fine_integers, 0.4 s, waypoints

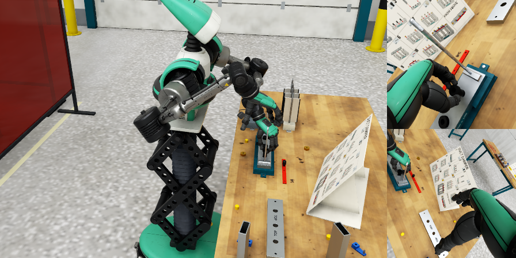R 313 -429 382, -2 0 -100, 82 57 -2, 96, tips 15 -12 123, 21 106 124, 4 106 125, -13 107 122, -28 104 102. L 353 -87 81, -1 0 -100, -87 49 0, 18, tips 15 -28 124, 23 -62 125, 6 -61 125, -10 -43 56, -22 -42 51. Base. Camera 310 -1621 1012, -16 86 -49, 98 18 0
31262,-42938,38216,-14431,-27751,199,9600,1505,-1208,12305,2107,10569,12422,397,10636,12531,-1252,10675,12160,-2814,10442,10219,35330,-8690,8109,15811,-27064,22,1849,1519,-2834,12415,2350,-6228,12510,601,-6139,12489,-1036,-4299,5618,-2195,-4184,5124,0,0,0

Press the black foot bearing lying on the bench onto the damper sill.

31268,-42927,38214,-14430,-27751,197,9600,1492,-1200,12307,2112,10562,12425,393,10631,12533,-1256,10666,12164,-2815,10434,10224,35303,-8699,7466,15810,-27061,24,390,1566,-3895,12138,2285,-5814,12399,566,-5573,12317,-1056,-4327,5599,-2132,-4095,5185,0,6,1
